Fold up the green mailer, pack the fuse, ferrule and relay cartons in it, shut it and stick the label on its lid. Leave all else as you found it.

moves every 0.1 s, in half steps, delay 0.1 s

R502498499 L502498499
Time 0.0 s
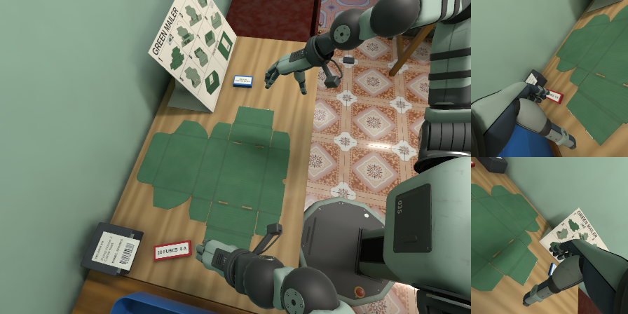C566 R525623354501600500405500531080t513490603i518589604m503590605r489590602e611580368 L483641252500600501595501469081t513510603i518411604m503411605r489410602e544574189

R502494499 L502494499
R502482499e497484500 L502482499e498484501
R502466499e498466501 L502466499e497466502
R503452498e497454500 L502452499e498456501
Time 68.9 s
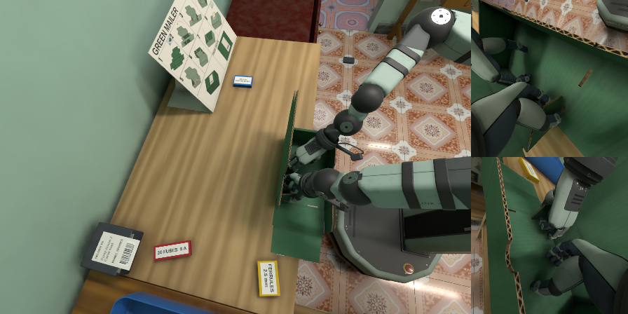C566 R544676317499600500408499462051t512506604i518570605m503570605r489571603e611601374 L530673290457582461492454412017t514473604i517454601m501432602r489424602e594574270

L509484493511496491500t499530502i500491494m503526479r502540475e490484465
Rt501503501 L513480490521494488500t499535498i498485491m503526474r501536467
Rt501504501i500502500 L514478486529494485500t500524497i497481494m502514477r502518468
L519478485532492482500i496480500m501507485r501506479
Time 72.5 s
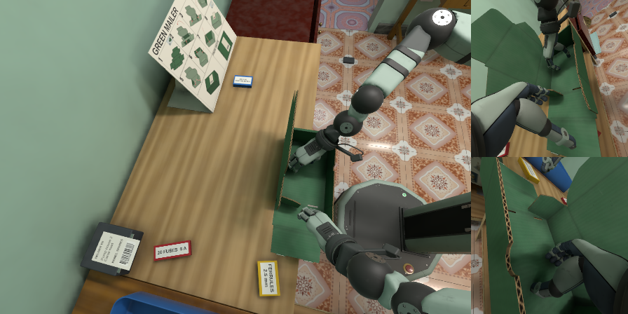C566 R544676316499600500407499462049t511506604i517567605m503568605r489571603e611602374 L542654265500600500543500410081t513510603i518411604m503412605r490413603e596557227

L507508492501492502500t500497501i500503501m500504500r500502499
L521520475507482505500t500496501i500505501m500505500r500503499
L534530463512474508500t500496501m500505500r500504500
L541534458513468510500t500495500i500505500m500503500r500503500
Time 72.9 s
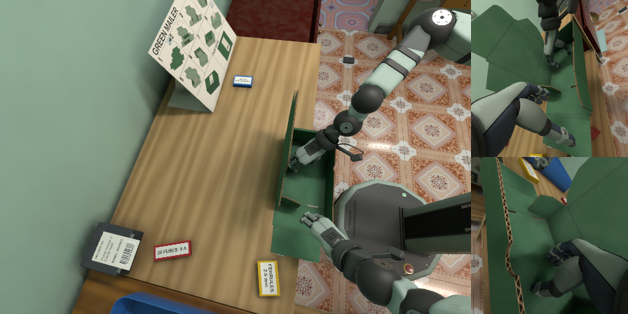C566 R544676316499600500407499462049t511506604i517567605m503569605r489571603e611602374 L547658260495600506555508417077t513506604i518416605m503417605r490415602e597556222

L541536455513466510500t500494501i500503501m500502500
L541538455513468510500t500484502i500508501m500505500
L544542462514472512500t500497500i500502500m500501500
L553546473518476516500t500503499i500499499m500499500
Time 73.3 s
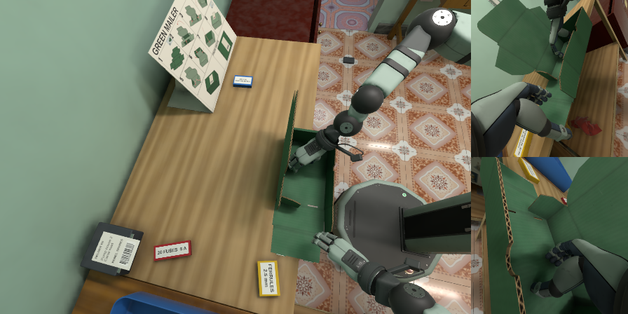C566 R544676316499600500407499462049t511506604i517567605m503569605r489571603e611602374 L555666252486598513570519431062t513496606i518422606m504420605r490418602e598561210

L560550488520482522500m500498500
L561552506523488525500
L548546528519490524500
L525532551512488518500
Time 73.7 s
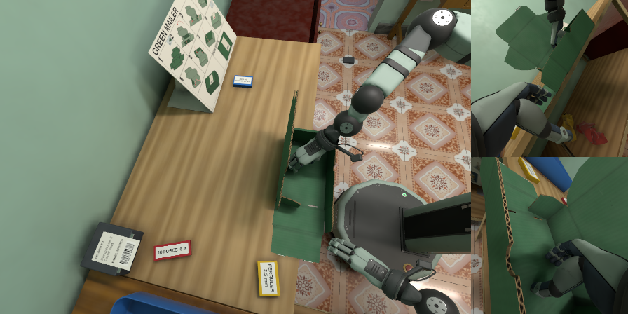C566 R544676316499600500407499462049t511506604i517567605m503569605r489571603e611602374 L566676253468591525572541444071t513502604i518419605m503418605r490418602e595589189

L498520555507486512500e468600518
L466512537503488508500e466540534
L447504527500490500500
L444498529498484494500
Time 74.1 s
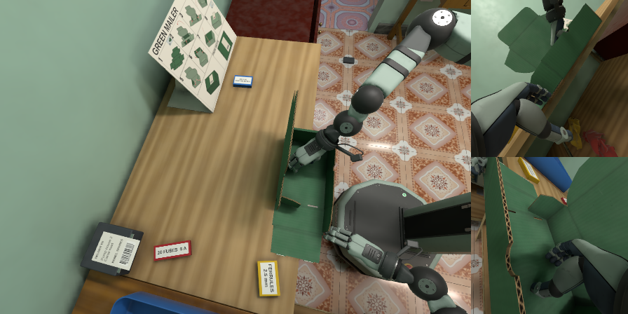C566 R544676316499600500407499462049t511506604i517567605m503568605r489571603e611602374 L560679261461589525575546453071t513503604i518419605m504419605r490418602e589599194

L456496535495480491500
L472492532494480489500
L485492530496482488500
L489490524496482488500i500498500e494440548
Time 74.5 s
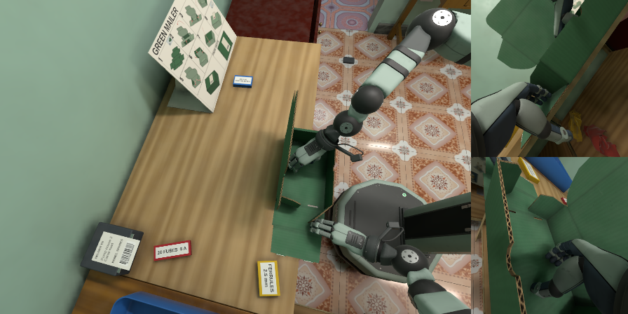C566 R544676316499600500407499462049t511506604i517567605m503568605r489571603e611602374 L554677269466593516585538464071t513503604i517420605m504418605r490418602e585588207

L493490521496484488500e496452547
L496484514494484489500e497466541
L499484511496486488500i501498500e497476541
L499484511496484488500e494482548
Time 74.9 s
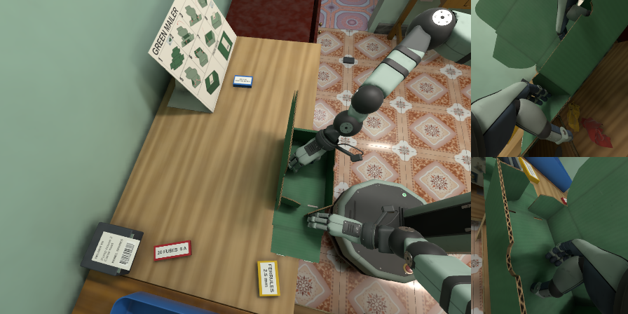C566 R544676316499600500407499462049t511506604i517567605m503568605r489571603e611602374 L553674272471595511591531471071t513503604i517419606m504418605r490418602e584580216

L499482518495480484500
L497476525494474479500
L501472530494470477500
L504470530495470474500i501499499
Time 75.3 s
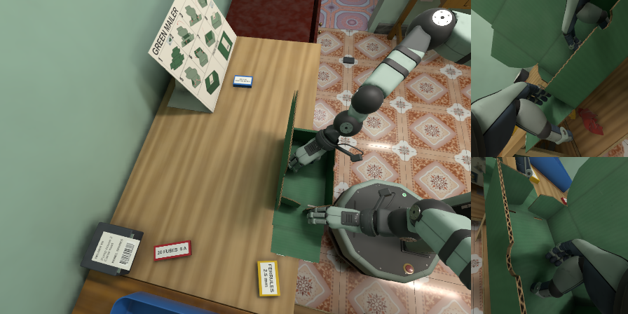C566 R544676316499600500407499462049t511506604i517567605m503568605r489571603e611602374 L553669277482598504597518487072t513503604i518418606m504418605r490418602e584575230

L505468532496472472500
L506470531497474474500
L505480522498484481500
L503492510
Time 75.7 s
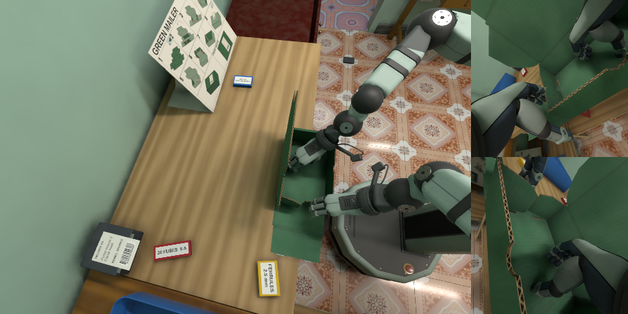C566 R544676316499600500408499462049t511506604i517568605m503569605r489571603e611602374 L555663282499600500600501504072t513503604i518417605m504418605r490418602e586570238

Li500501500
L502500499500500500500i500501501
hold
L500502500
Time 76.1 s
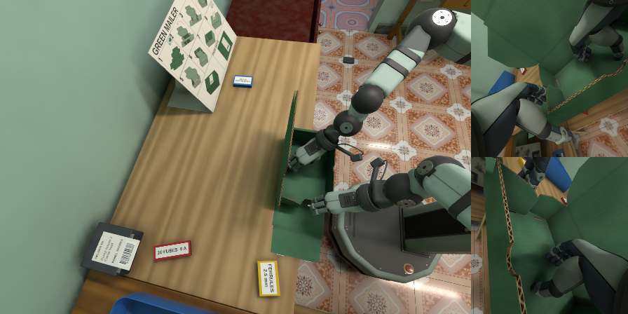C566 R544676316499600500407499462049t511506604i517567605m503569605r489571603e611602374 L555663283500600500600500505072t513503604i518418605m504418605r490418602e587569238

Li500502500
Li500503500
hold
hold
L500502500i500502501
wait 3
L493502501t500496500i500502500m500503500r500502500
L487502503t500494500i500504500m500505500r500505500
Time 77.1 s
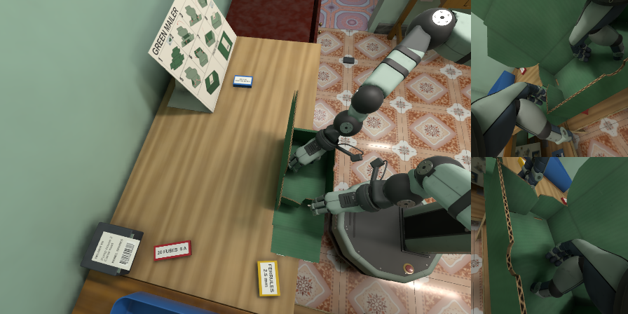C566 R544676316499600500407499462049t511506604i517568605m503569605r489571603e611602374 L555663283500600500600500504071t513503604i517419606m504418605r490418602e587570238

L485500507m500505500
L490500510t500495500i500503500m500505500r500505500e495510504
L492500512t500495500i500503500m500505500r500505500
L493500511t500495500i501503500m500505500r500505500
